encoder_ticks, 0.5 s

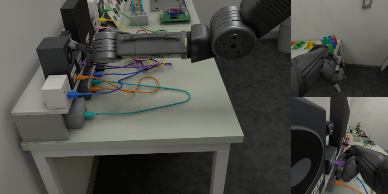R joints 24 27 22 55 -40 -61 113, 483 -677 892, 41 -42 -81, -50 -85 18, 1, tips 13 29 90, 15 48 92, 5 38 52, -9 37 47, -18 36 43. L joints 132 13 146 127 -70 -59 -120, 420 304 1042, 4 -50 -87, -100 -9 0, 4, tips 15 -27 91, 15 -51 92, 6 -36 62, -8 -34 56, -18 -33 50. Torso joints 822. Base. Camera 630 118 1317, -32 -75 -58, -90 43 -6
2324,2351,2298,2677,1592,1354,3333,1,13,29,90,15,48,92,5,38,52,-9,37,47,-18,36,43,3554,2191,3714,3493,1256,1381,683,4,15,-27,91,15,-51,92,6,-36,62,-8,-34,56,-18,-33,50,822,0,0,2048

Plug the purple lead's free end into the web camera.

2333,2352,2295,2669,1590,1355,3335,0,21,52,76,22,25,70,5,38,53,-9,37,47,-18,36,43,3553,2191,3715,3491,1255,1382,684,4,15,-27,91,15,-51,92,6,-36,62,-8,-34,56,-18,-33,50,822,0,0,2048
